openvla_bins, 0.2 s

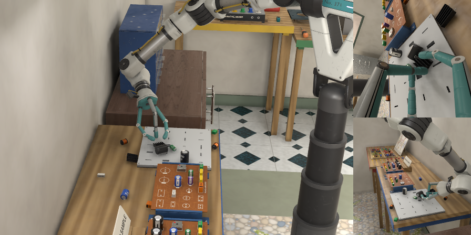R -66 65 2039, 30 80 -51, -19 58 80, 39, tips 0 29 180, 20 11 200, -23 13 199. Base. Camera 1033, 2 -89 -45

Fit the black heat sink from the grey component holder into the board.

128 128 128 128 128 128 61 128 128 128 132 130 128 125 130 128 128 128 128
